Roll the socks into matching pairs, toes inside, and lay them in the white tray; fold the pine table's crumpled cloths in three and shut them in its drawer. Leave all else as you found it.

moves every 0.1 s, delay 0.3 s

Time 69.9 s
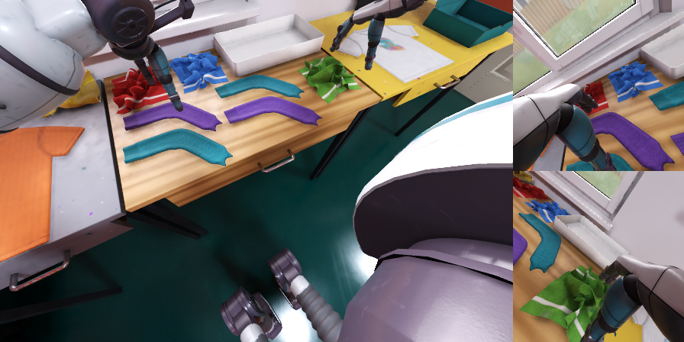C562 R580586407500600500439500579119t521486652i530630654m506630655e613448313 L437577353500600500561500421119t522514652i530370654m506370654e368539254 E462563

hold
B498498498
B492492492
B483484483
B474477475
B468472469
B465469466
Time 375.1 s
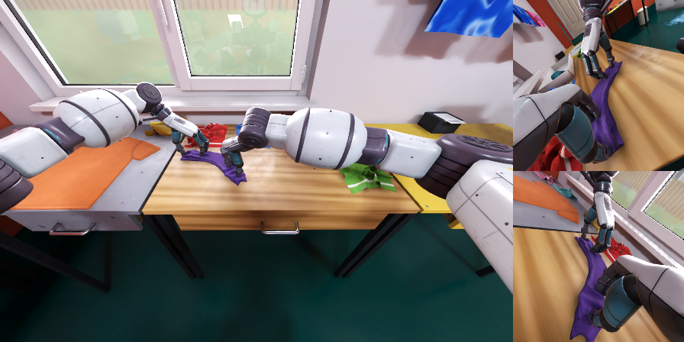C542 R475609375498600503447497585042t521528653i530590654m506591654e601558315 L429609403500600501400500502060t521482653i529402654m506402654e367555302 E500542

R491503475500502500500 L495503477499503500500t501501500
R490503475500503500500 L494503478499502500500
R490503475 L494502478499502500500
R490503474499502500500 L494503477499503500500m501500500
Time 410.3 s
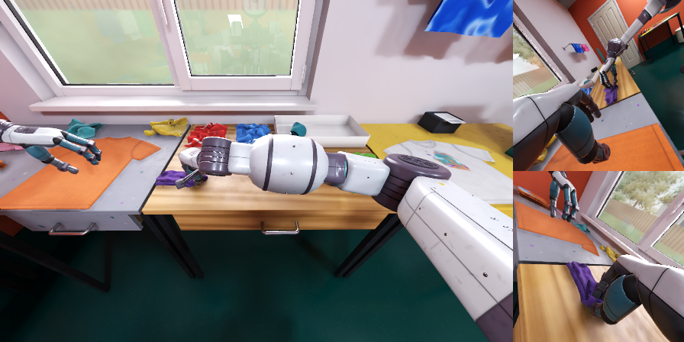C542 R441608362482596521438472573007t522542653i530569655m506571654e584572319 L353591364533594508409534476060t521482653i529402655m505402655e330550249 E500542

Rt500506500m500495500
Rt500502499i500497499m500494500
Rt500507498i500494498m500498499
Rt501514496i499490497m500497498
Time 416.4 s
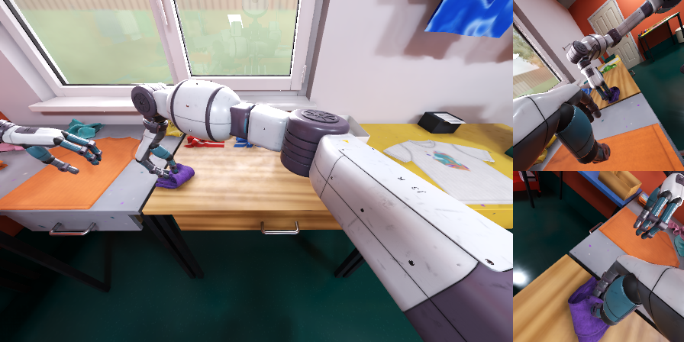C542 R417605368528596505405529486031t521532653i530583656m506585655e529549327 L353592364533594508409534476060t521482653i529402655m505402655e330550249 E500542

R500500501497502514500i500499500e524514501
R500500501498502513500e524511500
R499500501499502513500
R498501500499502513500
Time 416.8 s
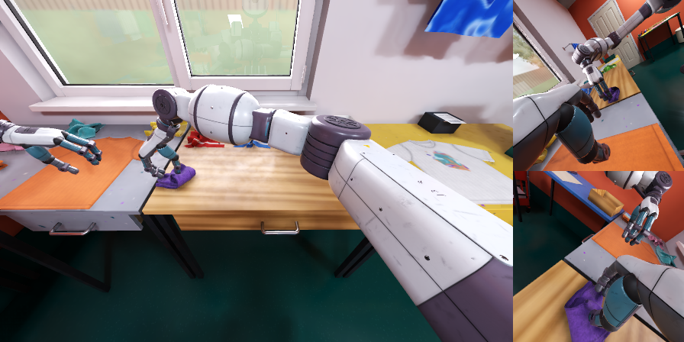C542 R416605368508600501401508488041t521527653i530589655m506588655e541553328 L353592364533594508409534476060t521482653i529402655m505402655e330550249 E500542

R499501500498502512500
R499501500498502510500t500501500e515516497
R499501500499502510500
R498500500500503509500
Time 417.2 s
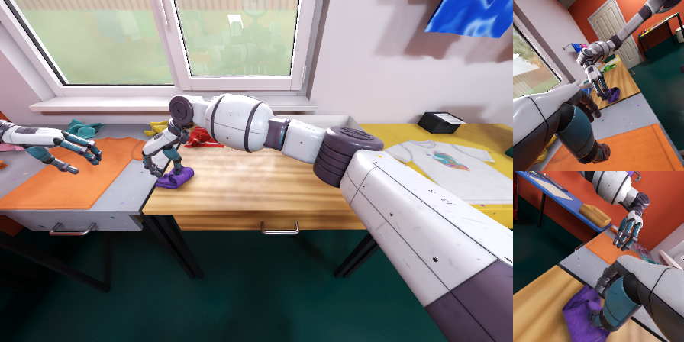C542 R415605368490599499401490491041t521527653i530588655m506588655e549561327 L353592364533594508409534476060t521482653i529402655m505402655e330550249 E500542

R499501501500504509500
R499499501500503507500
R500500501499503505500
R499497501499503502500
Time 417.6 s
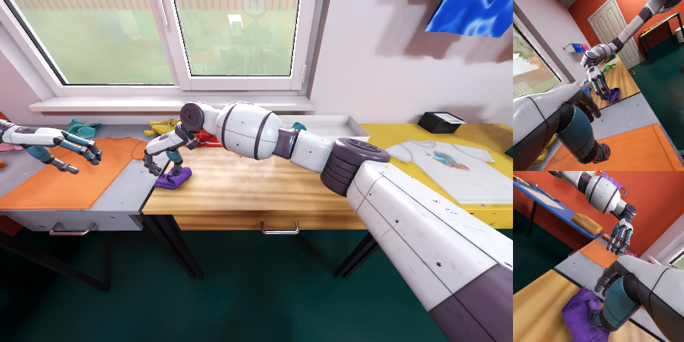C542 R414604368477597499403477495040t521528653i530588655m506588655e554566326 L353592364533594508409534476060t521482653i529402655m505402655e330550249 E500542

R499495500500503501500
R500491500501503500500t501500501
R501489501500503499500
R501485501500503498500e501482504
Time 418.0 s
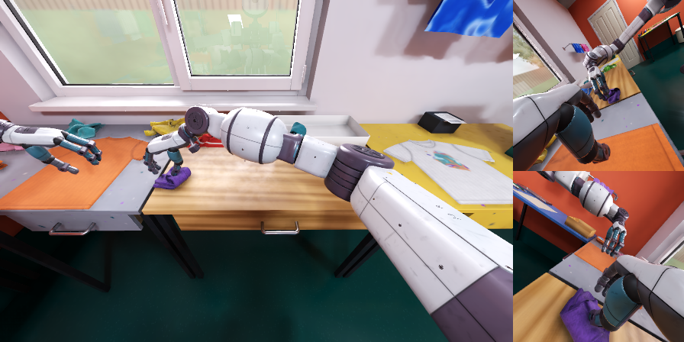C542 R413603368472596500404472500040t521528653i530588655m506588655e556568325 L353592364533594508409534476060t521482653i529402655m505402655e330550249 E500542

R501485501500503497500t500500499
R501489501
hold
hold
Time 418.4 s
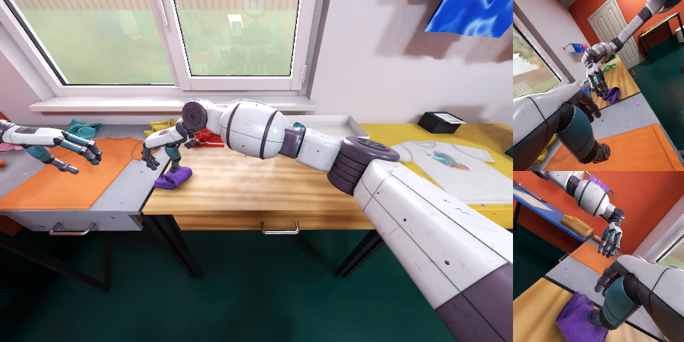C542 R414598369475597502403475504040t522528654i530588655m506588655e557562326 L353592364533594508409534476060t521482653i529402655m505402655e330550249 E500542

L500500500
Rt500501500i500499500m500499500
R504500499500501498500t500502500i500497500
R509500499500503497500t500507499i500494499m500497499
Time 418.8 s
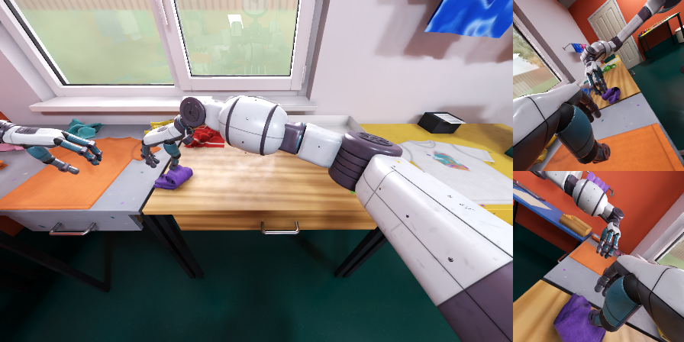C542 R414597369476597501403476504040t522528653i530588655m506588655e557561327 L353592364533594508409534476060t521482653i529402655m505402655e330550249 E500542

R515499498499505495500t499500500i500499500m500499500
R519500497499507495500i500502500
R520499495499509495500t500497501
R519500493499511496500e520481501
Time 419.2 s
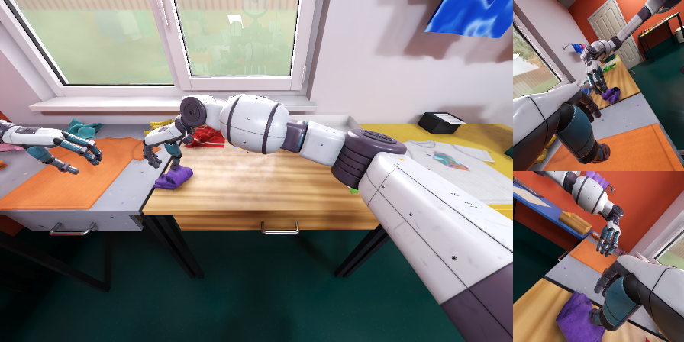C542 R418597368480598502402480508033t522532652i530584654m506586654e560559327 L353592364533594508409534476060t521482653i529402655m505402655e330550249 E500542

R517500492500514497500e521482500
R516503491500516499500e521489498
R513507491500515501500e518497497
R509510492500513502500
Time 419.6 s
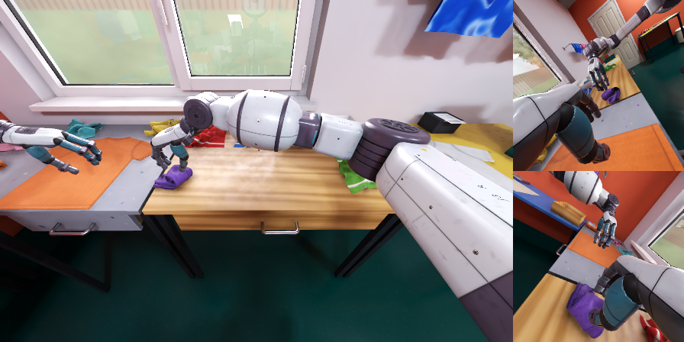C542 R426597366486599504404486525038t521529653i530587655m506587655e569552327 L353592364533594508409534476060t521482653i529402655m505402655e330550249 E500542

R505514494500507502500
R503515498501502501500
R501516500501500501500
R500515499501500501500
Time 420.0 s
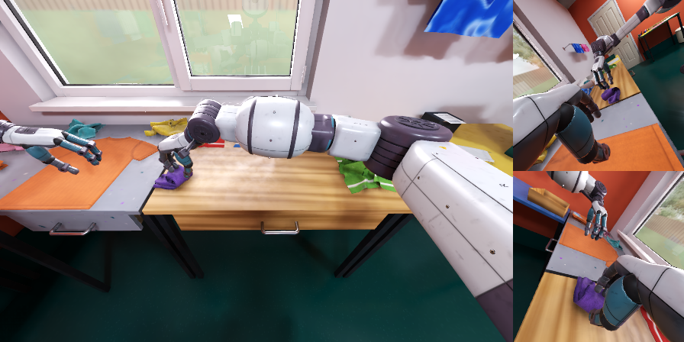C542 R430601363485599507410483541038t522529653i530587655m506587655e575553325 L353592364533594508409534476060t521482653i529402655m505402655e330550249 E500542

R500513499
R500510500500500501500
R501506501
Rm500501500
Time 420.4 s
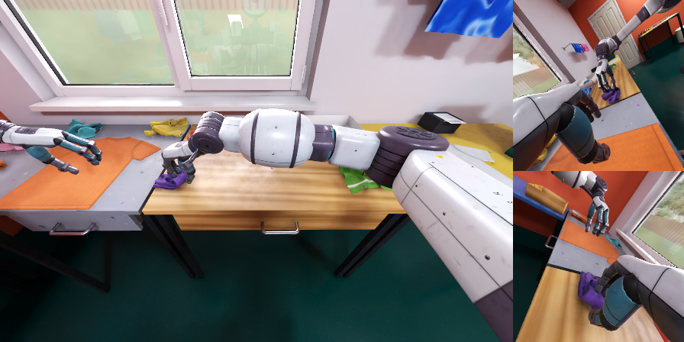C542 R430607362484598508411482541038t522529653i530587655m506587655e576558324 L353592364533594508409534476060t521482653i529402655m505402655e330550249 E500542

hold
hold
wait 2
R499501501501500502500t500504500i500497500m500497500
R498501501502500504500t500506500i500495500m500495500e504505498
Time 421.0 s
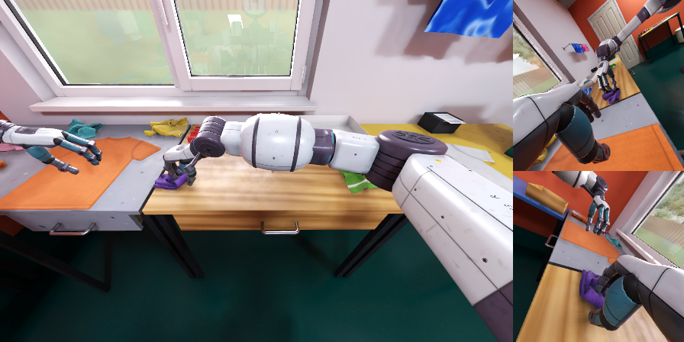C542 R431608363483598508411481541038t521529653i530587655m506587654e576559324 L353592364533594508409534476060t521482653i529402655m505402655e330550249 E500542

R497501502502500505500i500495500
R497501502502500505500t500505500i500495500m500496500
R498501502502500505500t500504500i500495500m500496500
R498501502502500504500t500504500i500495500m500496501
R498501501502500504500t500504500i500495500m500496501
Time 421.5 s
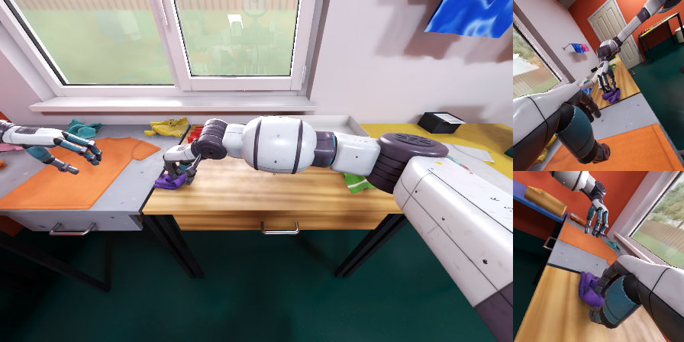C542 R429608363477597511412475540028t522534653i530582655m506583654e578562323 L353592364533594508409534476060t521482653i529402655m505402655e330550249 E500542

R498501500501500503500t500505500i500495500m500496500
R499500501501500503500t500505500i500495500m500495500
R499500501t500505500i500494500m500495500
Rt500506500i500494500m500495500
